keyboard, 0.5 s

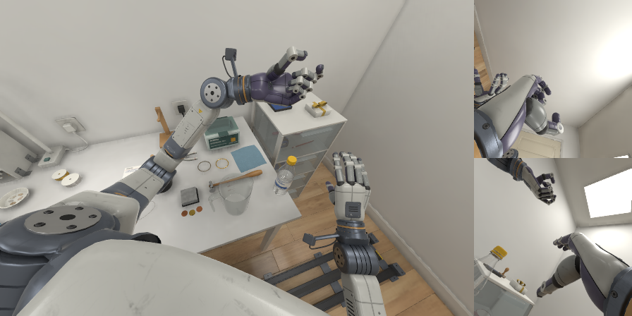R 287 383 279, 15 16 98, -13 -98 18, 96, tips 15 -12 123, 21 106 124, 4 106 125, -13 107 122, -28 104 102. L 151 103 334, 57 -68 -46, -82 -47 -32, 28, tips 16 -17 106, 16 -76 108, 6 -44 74, -10 -40 66, -21 -39 59. Base. Camera 633, 0 76 65, 100 0 0

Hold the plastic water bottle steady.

R> a14 f57 w6 k18 q21 j47 L> d41 f91 s39 i51 e4 j10 x1
